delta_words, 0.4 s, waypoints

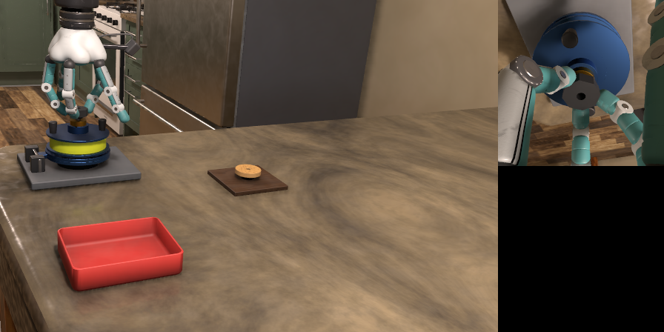R -293 294 1034, 0 100 0, -61 0 -80, 28, tips 0 -22 145, 94 -30 144, 13 17 146, -14 18 146, -94 -30 143. Base. Camera 421, 3 34 94, 100 -10 0

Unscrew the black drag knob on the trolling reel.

R down 1 cw 5 open 3t500498500i502500500m501501499r500501500l501500500
